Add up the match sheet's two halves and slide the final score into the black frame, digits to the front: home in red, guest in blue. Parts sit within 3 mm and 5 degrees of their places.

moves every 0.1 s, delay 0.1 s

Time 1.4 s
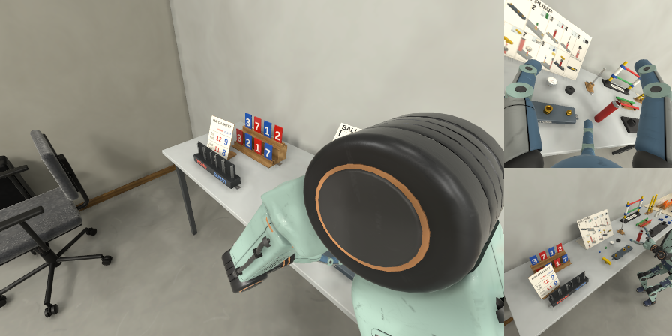C534 R551604340590507544544495411142t500418647i571541647m429541647e525524283

hold
B502501500
B506503500
B513506500
B520509500
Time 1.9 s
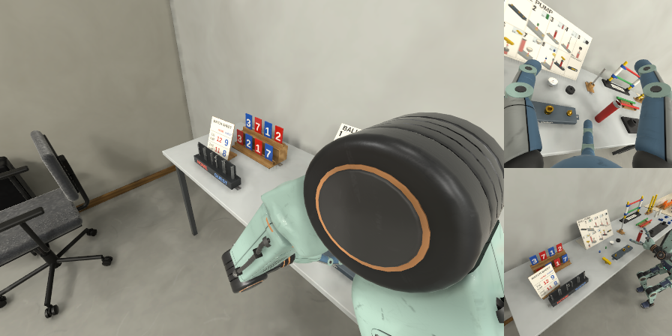C534 R551604340589507544544495411142t500418647i571541647m429541647e525524283

B526512500
B532515500
B538518500
B543521500
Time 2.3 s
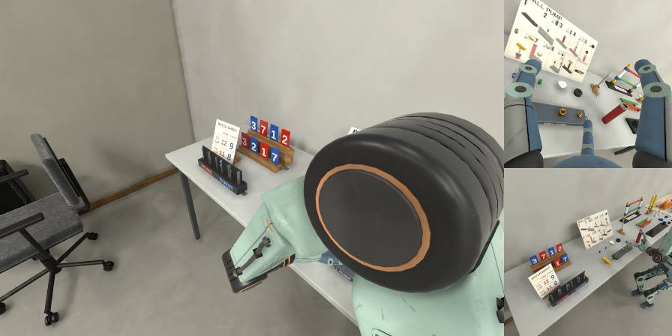C534 R551604340589507544544495411142t500418647i571541647m429541647e525524283

B547522500
B552524500
B555526500
B558528500
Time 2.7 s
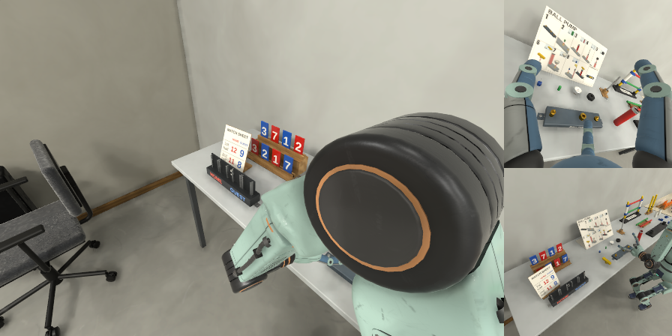C534 R551604340589507544544495411142t500418647i571541647m429541647e527524280

B562529500
B564530500
B565531499
B565531499
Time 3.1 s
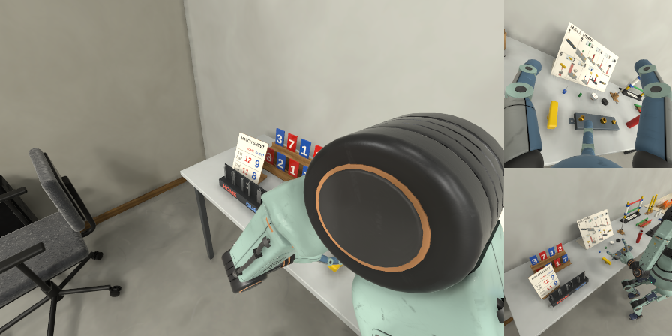C534 R551604340589507544544495411142t500418647i571541647m429541647e525524283

B565531500
B564530500
B562529500
B560528500
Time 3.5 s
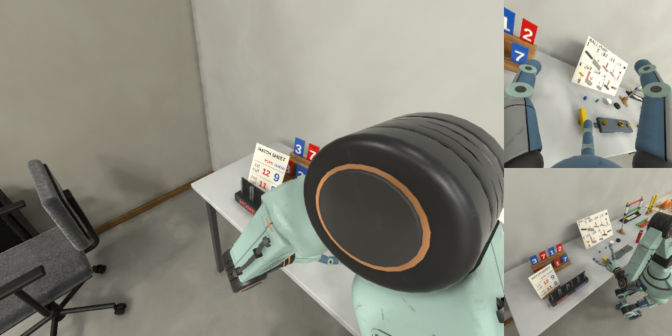C534 R551604340590507544544495411142t500418647i571541647m429541647e527524280

B558528500
B555526500
B552524500
B547522500
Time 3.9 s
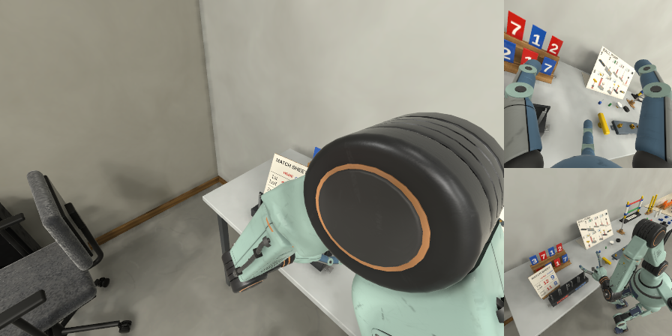C534 R551604340590507544544495411142t500418647i571541647m429541647e525524283

B542520500
B537518500
B531515500
B524511500
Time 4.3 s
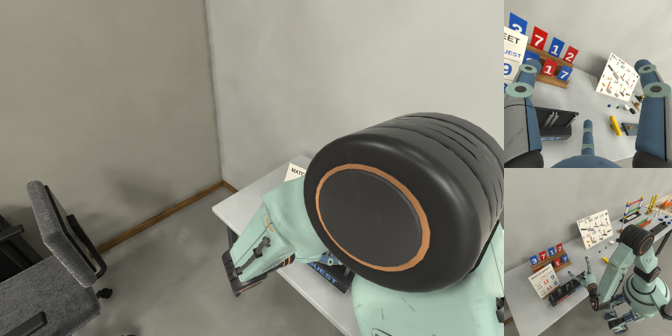C534 R551604340590507544544495411142t500418647i571541647m429541647e526524281

B519509500
B513506500
hold
hold
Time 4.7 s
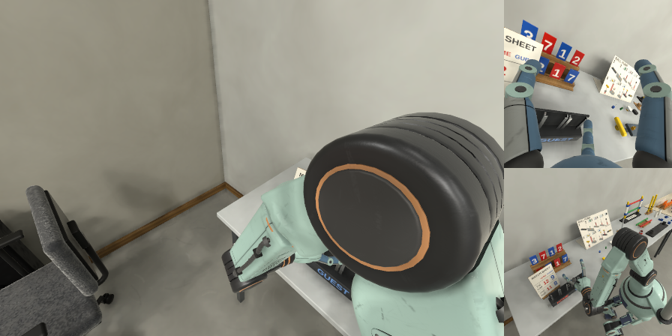C534 R551604340590507544544495411142t500418647i571541647m429541647e526524282

hold
hold
hold
hold
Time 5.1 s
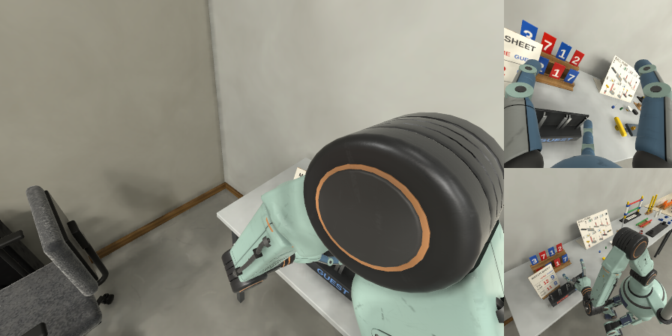C534 R551604340590507544544495411142t500418647i571541647m429541647e525524283

hold
R504501500502503502500t500508500i493496500m507496500
R508502499504507504500t500512500i490494500m510494500
R512503499506510505500t500511500i490495500m510495500
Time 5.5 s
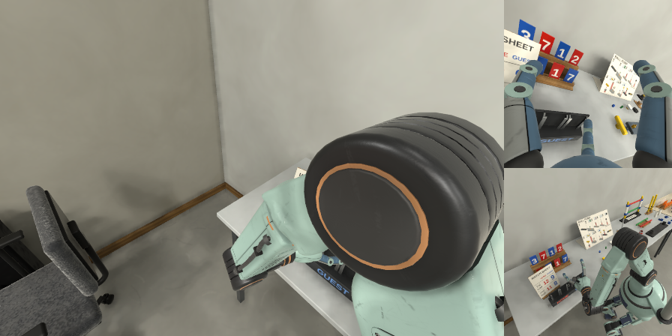C534 R552604340591508541541498409138t500423647i567538647m433538647e525524283

R514503498508513507500t500508499i491495499m509495499
R516502497510516508500t500506500i491495500m509495500
R517501497511518509500t500505500i491494500m509494500
R517500496512519509500t500506500i490494500m510494500
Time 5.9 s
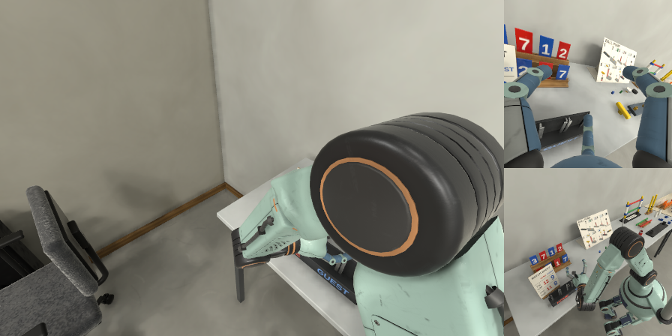C534 R559606338596514522521514403112t500434647i555532647m445532647e527524285

R516498496513520508500t500507500i490494500m510494500
R515497496513520507500t500508500i490494500m510494500
R514497497513520507500t500508500i490494500m510494500
R513496497514520507500t500508500i490494500m510494500
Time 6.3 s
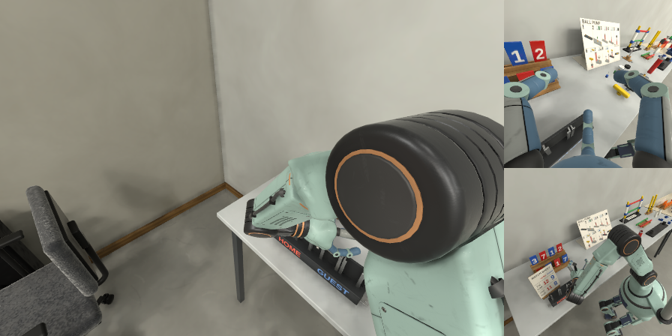C534 R566605336597524497489533406089t500443647i543525647m457525647e531525287

R512495497514520506500t500508500i490494500m510494500
R511494498513520505500t500509500i489494500m511494500
R509494499513521505500t500511500i489494500m511494500
R508493500513521504500t500512500i494497500m506497500
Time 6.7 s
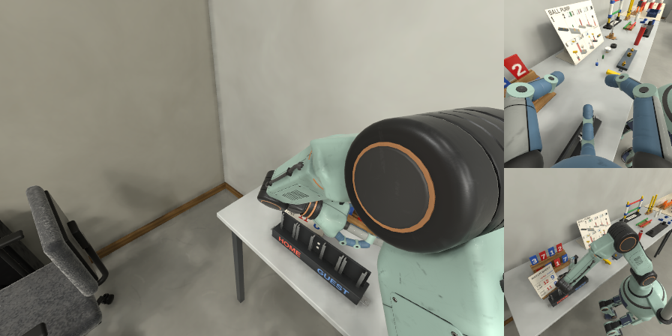C534 R570603334590536474458548423063t500453647i531518647m469518647e535524288

R508492500514520504500t500512500i495497500m505497500
R507492502514520503500t500512500i497498500m503498500
R507491503513521503500t500502499i496498499m504498499
R506491504512521503500t500504498i491495497m509495497
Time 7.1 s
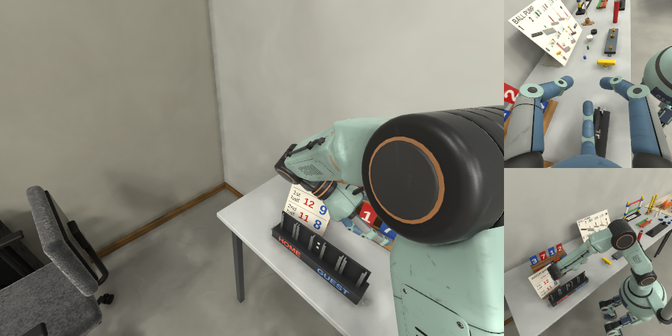C534 R573600334576548456435559452044t500468647i525514647m475514647e540524289

R506491505513521502500t500502499i498499499m502499499
R506490507513521501500t500507499i495497498m505497498
R506490508513521502500t500509498i492496497m508496497
R506490509512522502500t500501501i504502501m496502501
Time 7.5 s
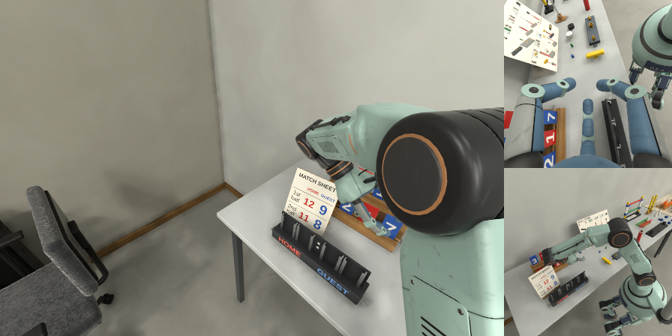C534 R575596336558560445423563487033t500472645i519511645m481511645e544525291

R506490510512522501500t500499501
R506491512512522501500t500497502
R507491513512522501500
R508491514511522501500i501501501
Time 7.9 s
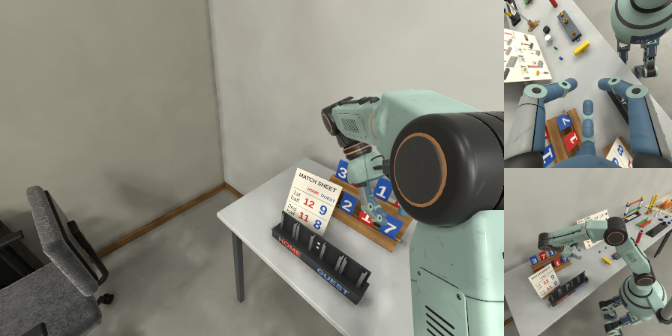C534 R577592341537572441424560525038t500473646i523513646m477513646e549526294

R509492516511522501500
R510492517511522501500
R511493518511523501500
R512494518510523501500
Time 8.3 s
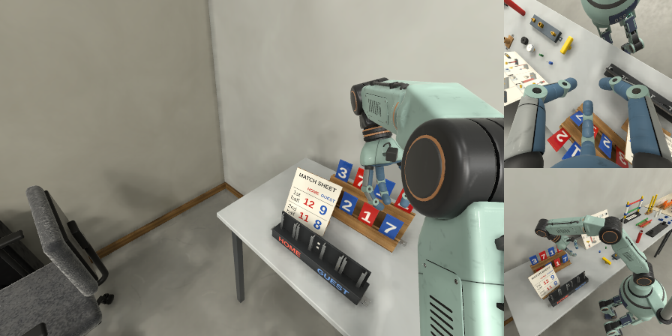C534 R580589348516582445437552558040t500472647i524514647m476514646e555529297

R513495519510523501500
R514497520510522501500
R515499521510522502500
R517500521510523502500
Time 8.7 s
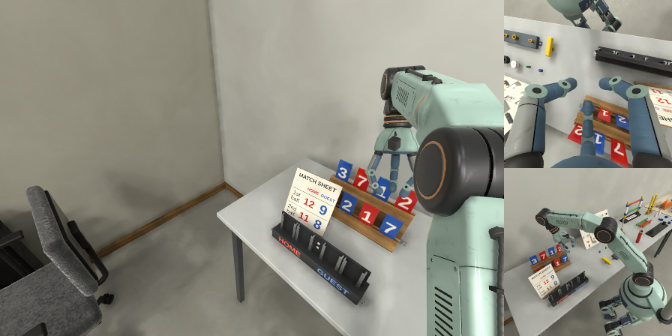C534 R586587357497589455462540583039t500472647i524514647m476514646e562534302

R519501521510523502500
R521503521510523502500
R523505522510523503500
R524506522510522503500
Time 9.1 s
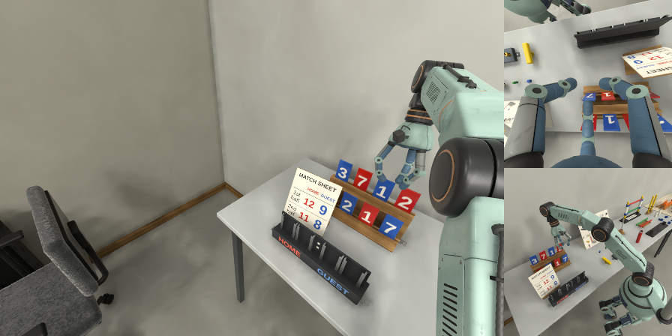C534 R593588366483594470489528595039t500472647i524514647m476514646e571539305

R526508521510522503500
R527510520510523504500
R529512520510523505500
R532514519510523505500
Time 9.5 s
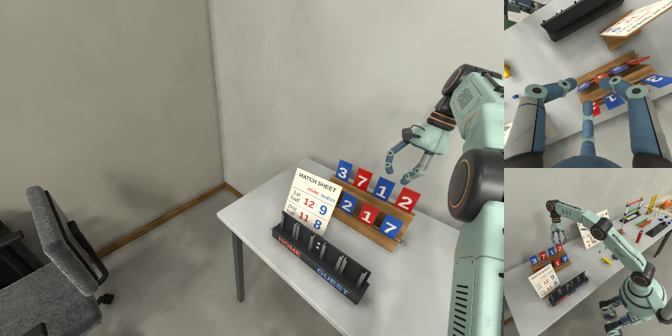C534 R605592377470595495526513596039t500472647i524514647m476514646e581544305

R534515517510523505500
R534516515510522505500
R534516513510520505500
R531515511509518505500
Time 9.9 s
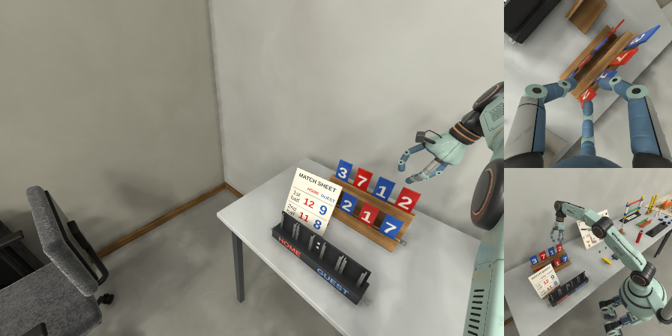C534 R619599385465592520556504583039t500472646i524514647m476514646e589547304

R526512508507515505500
R520510505506511504500
R514507503504508502500
R507503502
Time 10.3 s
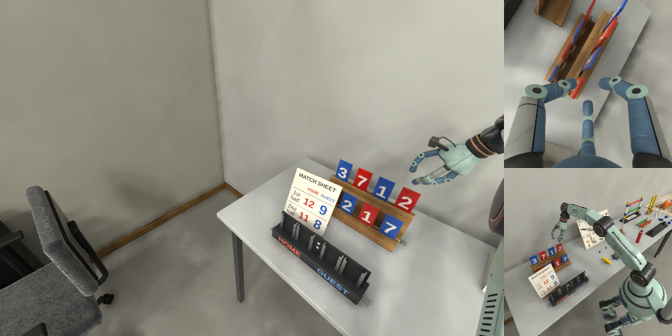C534 R630604389464586536571501570039t500472646i524514647m476514646e595549301

R502501501501501500500
hold
hold
hold
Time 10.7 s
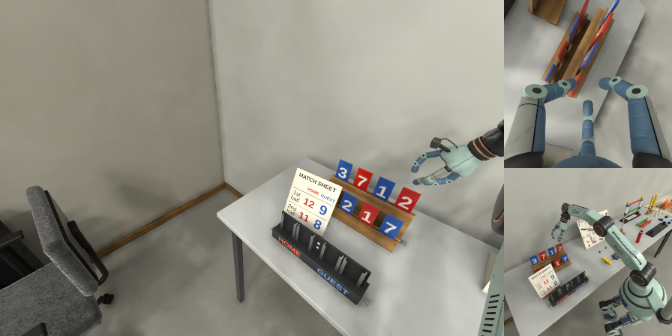C534 R631604389465586538573500568039t500472647i524514647m476514646e596549301

R498506498t500505500i495497500m503498501
R496512497
R495516496t500505500i495497500m504498500
R496517497t500505500i495497500m505497500
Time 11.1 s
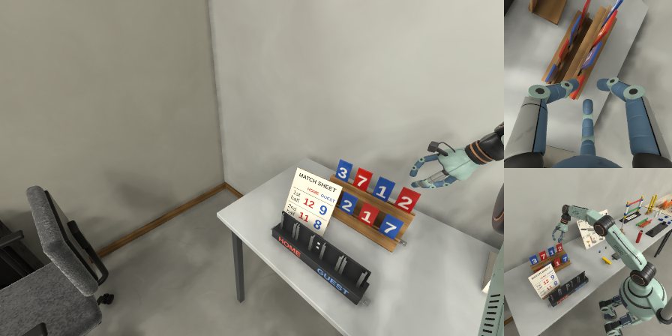C534 R630607389465586538573500568032t500477647i520512647m478512647e595548300

R498516498t500505500i495497500m505497500
R499515499t500505500i495497500m505498500
R499514500t500505500i495497500m505497500
R499513500t500505500i495497500m505497500
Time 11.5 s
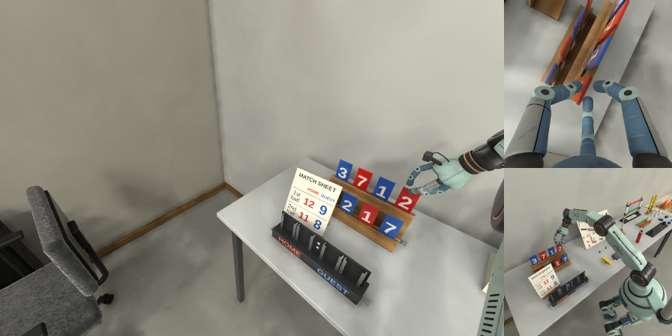C534 R629614388465586538573500568020t500482647i515509647m484510647e594547300

R500510500t500505500i495497500m505497500
R500507500t500505500i495497499m505497499
R500504500t500503500i495497499m505497499
Rt500499500i495496500m501499500
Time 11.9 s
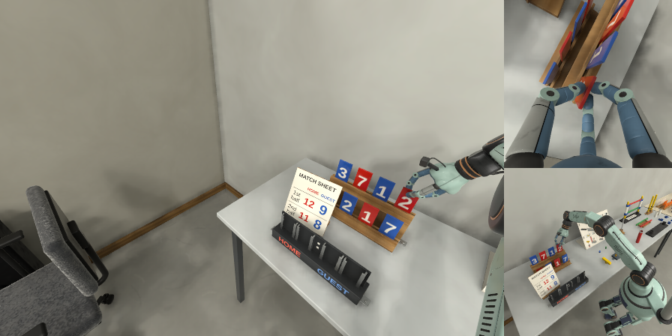C534 R629618388465586538573500568009t500487647i510506647m489507647e594548301

Ri495496499
Rt500503499i498498499m501499500
Rt500508497i495496496m506496497
Rt500512495i490493493m511493494
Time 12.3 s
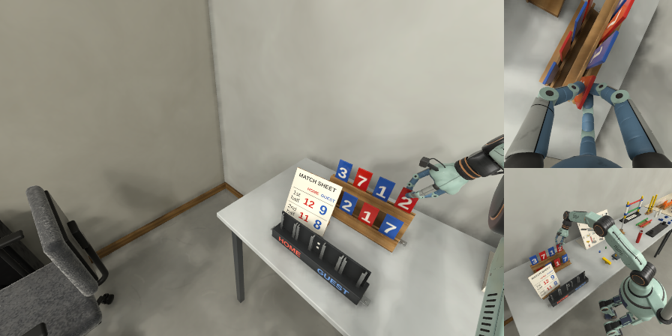C534 R629618388465586538573500568007t500486647i507505647m490506647e594548301

Rt500513493i487491490m513492491
Rt500512494i488490491m511492492
R500498500
R500490500i489490492m510492493
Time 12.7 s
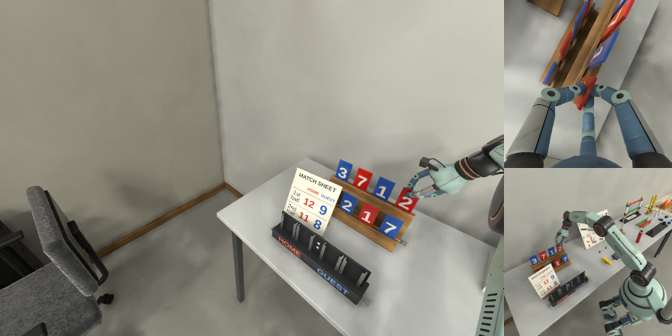C534 R629619388465586537573500568003t500488647i505505646m493505645e594548301

R500482500i490490492
R500482498
R499486495
R490488491
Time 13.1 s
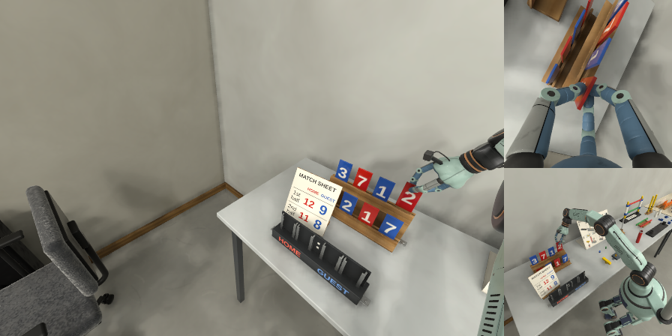C534 R629612387465586538573500568003t500488647i505505646m493505645e594546300

R479489489
R464489489499500499500
R454490489
R449491490498500499500
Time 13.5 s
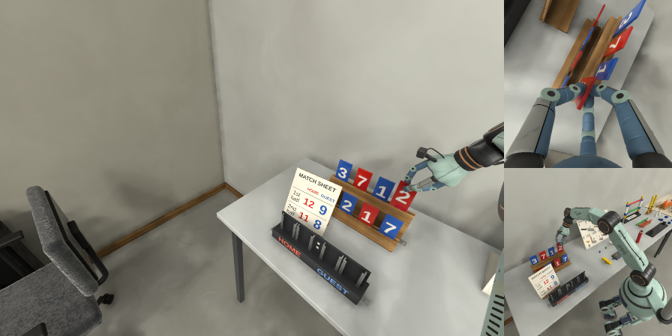C534 R617607383466586537573499568003t500488647i505505646m493505645e586537296

R447492491496500498500
R446493493496500497500t500512494i491489493m509492494
R446494494496500497500
R446495495495500498500
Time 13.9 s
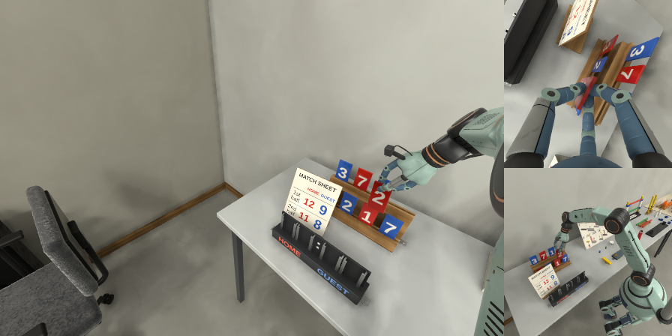C534 R594604379469589534573500568003t500488647i505505646m493505645e570525289

R447496496495500498500
R446497496496500497500
R445497497496500497500
R445498497496500498500
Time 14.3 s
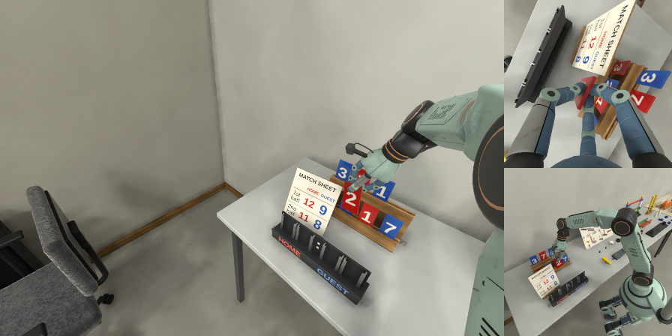C534 R571603377473592528574501568003t500488647i506505646m493505645e558520283

R446499498496500498500
R446501500
R446503501498500499500
R450506502
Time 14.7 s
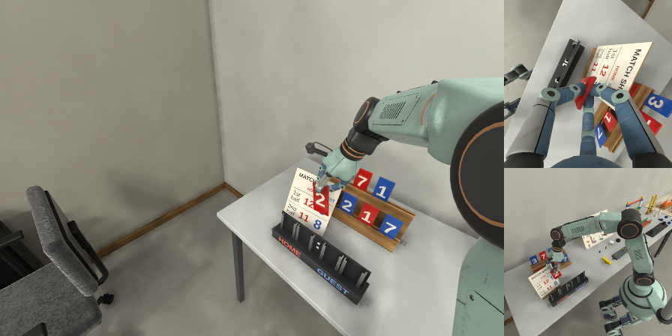C534 R547603376476594523574502567003t500488647i506505646m493505645e551518280

R454508504
R467510506
R479510506
R491506504
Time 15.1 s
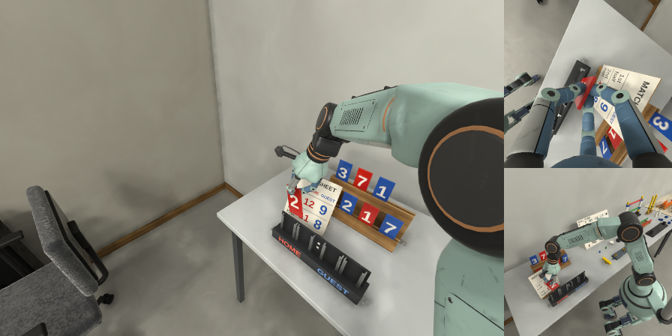C534 R530606378477595522574502567003t500488647i506505646m493505645e546519281

hold
R500500500t500513493i492489493m508492494
hold
hold
hold
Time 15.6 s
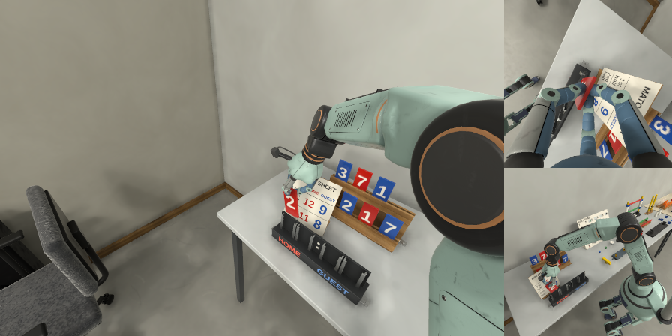C534 R528608379477595522574502567003t500488647i506505646m493505645e546520283

hold
R500501500
R500503499499499501500
R500505499498498501500
R500505500498498501500i492488493m507492495
R500505500499499502500
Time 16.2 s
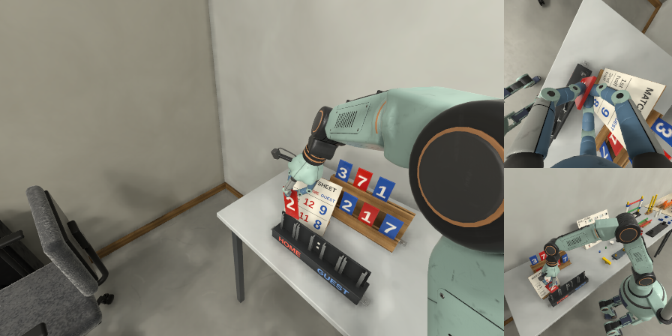C534 R528609378476595521573504568003t500488647i506505646m493505645e546520284

R500506499
R501506499500500500500
R501505501
R502504503
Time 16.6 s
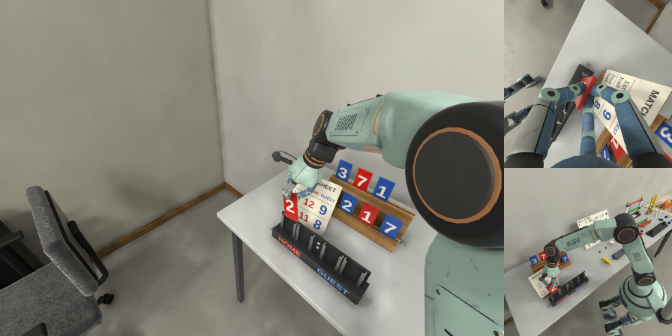C534 R528611378474594520572506569003t500488647i506505646m493505645e546521285

R502503504
R500502504500499500500
R498501504
R496501504500499500500
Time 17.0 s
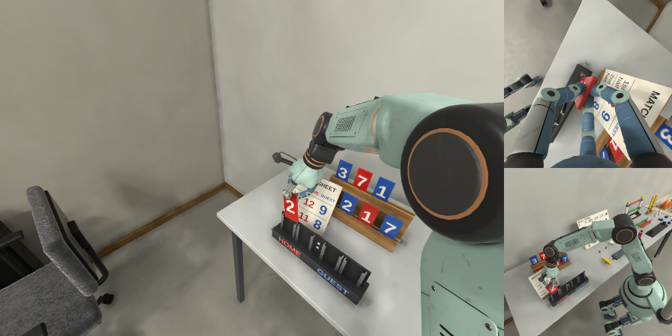C534 R528613380474595519572506570003t500488647i506505646m493505645e546522287

R497501503501499500500
R500502500502499502500
R503502497504499504500
R504503496505499505500
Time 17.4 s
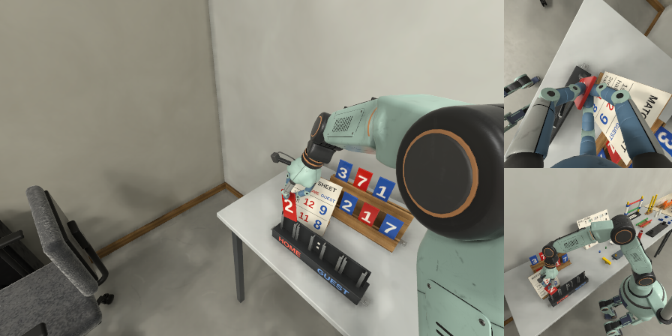C534 R527613381472594520571506571003t500488647i506505646m493505645e546522287

R504503496505500505500t501514492i493488493m506492495
R504503497505500505500
R504503497504500504500
R503503496503501503500
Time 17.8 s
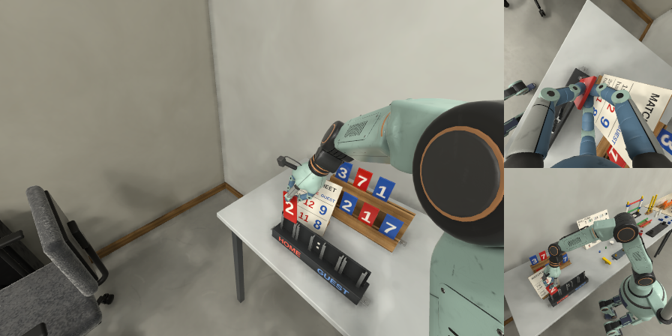C534 R529615379465590527570506571003t500488646i506505646m493504645e548520284

R502503496503501502500
R502503496503501502500
R503504496503501503500
R502505496502501502500
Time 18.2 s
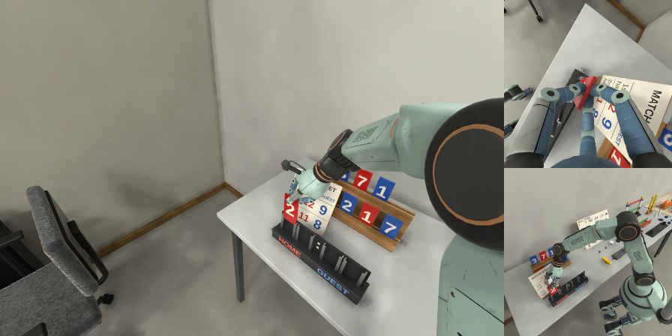C534 R530616378462587531571505571003t500488646i506504646m493504645e548519282

R501505498
R499505499
R500505499
R500506499
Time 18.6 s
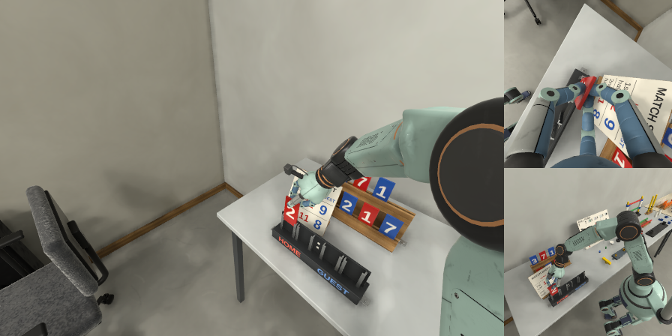C534 R531618377461586533571505570003t500488646i506504646m493504645e549519282

R500506500
R500506500
R500506500
R500506500
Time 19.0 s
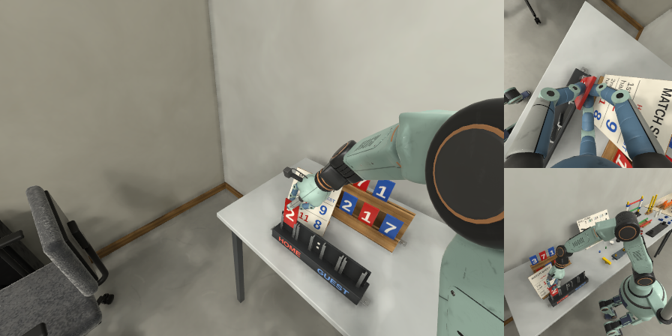C534 R531621376461586533571505570003t500488646i506504646m493504645e549520283

R500505500
R500505500
R500505500
R500506500
